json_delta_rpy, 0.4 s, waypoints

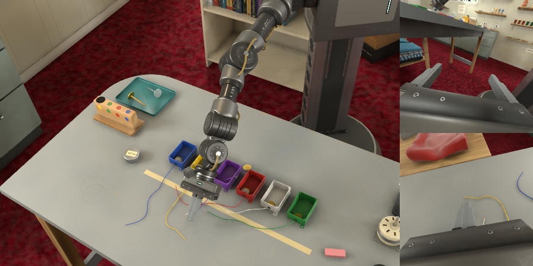R 767 -684 894, 65 -42 -64, -55 -84 0, 0. L 474 137 744, -14 -98 -13, -99 14 -3, 110. Camera 1514 -609 2062, -68 -2 -73, 7 99 -8

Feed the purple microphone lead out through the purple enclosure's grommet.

{"right": {"position": {"x": 7.5, "y": -4.2, "z": 2.2}, "rotation": {"roll": -1.4, "pitch": -1.3, "yaw": -0.2}}, "left": {"position": {"x": 0.0, "y": 0.1, "z": 0.0}}}
